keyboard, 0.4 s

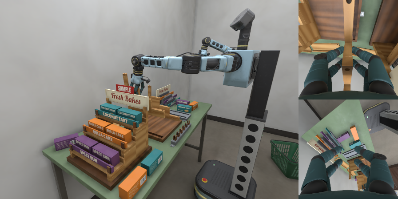R 503 123 1520, -21 97 -11, 47 0 -88, 29, tips 19 -22 131, 19 22 131, -19 23 131, -19 -23 131. L -85 265 962, -11 96 25, -54 15 -83, 11, tips 19 13 130, 19 -14 130, -19 -15 130, -19 12 131. Base. Camera 532, 0 31 95, 100 0 0

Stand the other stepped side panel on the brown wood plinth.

L> a6 f75 s10 x11
